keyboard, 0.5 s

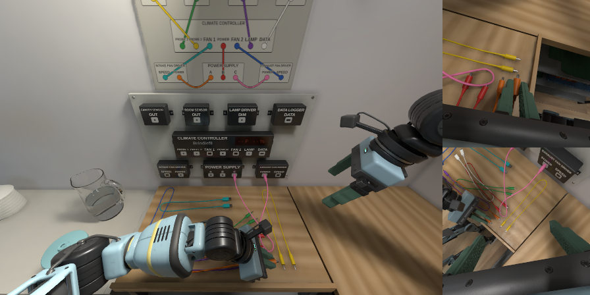R 271 274 249, -29 93 22, 60 -1 80, 110. L 140 510 174, 69 73 3, 5 0 -100, 11. Base. Head 0 34. Camera 580, 0 55 83, 100 0 0

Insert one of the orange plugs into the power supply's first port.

L> a48 r71 w56 q29 x11
